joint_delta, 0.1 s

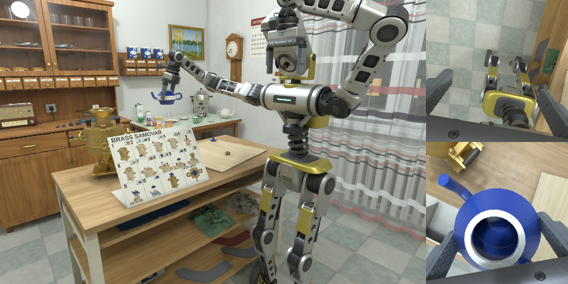R joints 130 78 -100 87 82 -110 51, 403 -529 403, 20 -22 -96, -74 -68 0, 100. L joints 157 34 -111 95 145 -106 58, 309 148 527, 0 0 -100, 0 -100 0, 110. Torso joints 474. Base. Camera 992 701 524, -56 -78 -27, -81 59 -1

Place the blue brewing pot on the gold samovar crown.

R504504503506500496501490 L504503502505502500503500 B524500498
